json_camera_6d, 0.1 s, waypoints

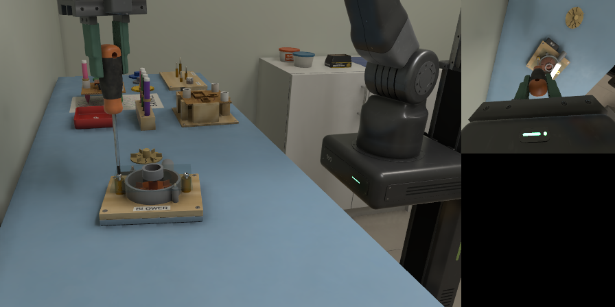R -177 -127 615, -2 93 38, 68 -26 68, 31. Base. Camera 1172, 3 -92 -38
{"arm": {"position": [-0.177, -0.127, 0.615], "rotation": [-0.732, -0.272, 0.625, 0.681, -0.261, 0.684], "gripper": 0.031}, "base": [0.000, 0.000, 0.000]}

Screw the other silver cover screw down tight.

{"arm": {"position": [-0.177, -0.122, 0.616], "rotation": [-0.208, -0.374, 0.904, 0.978, -0.052, 0.204], "gripper": 0.021}, "base": [0.000, 0.000, 0.000]}
